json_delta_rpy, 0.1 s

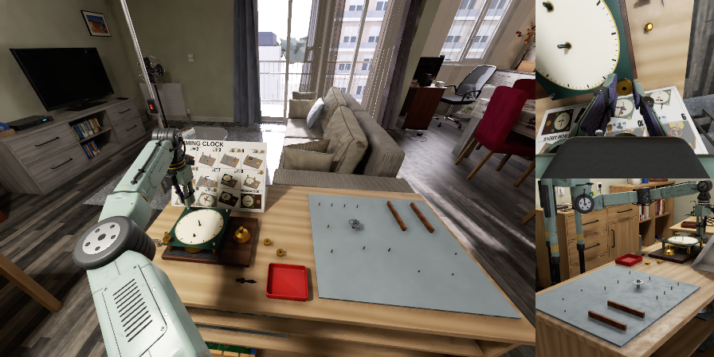R 871 199 119, 0 0 -100, 47 88 0, 24. Base. Camera 243 -14 609, 82 -13 -56, -16 -99 0

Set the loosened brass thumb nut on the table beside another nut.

{"arm": {"position": {"x": -4.1, "y": -13.3, "z": 4.5}, "rotation": {"roll": 0.0, "pitch": -0.1, "yaw": -10.1}, "grip": 0.12}}
